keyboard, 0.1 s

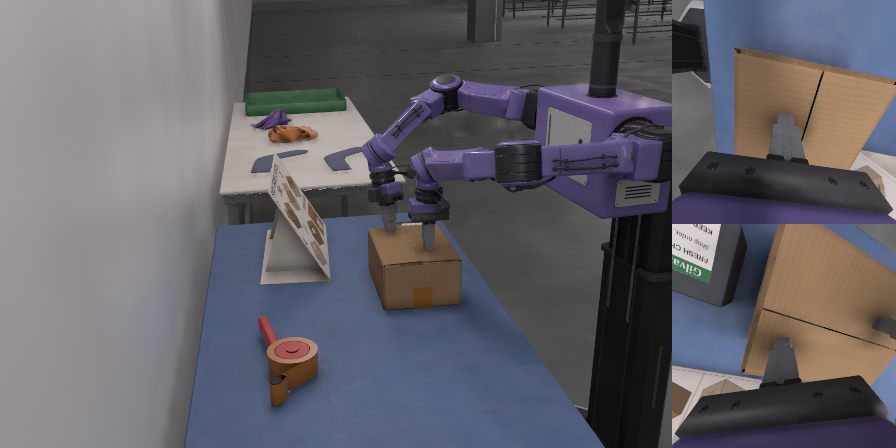R 122 682 1795, 12 98 -16, 58 -21 -79, 0. L 208 684 1661, 0 100 0, -100 0 -10, 0. Base. Camera 822, -1 35 94, 100 4 0

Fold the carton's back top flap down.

-
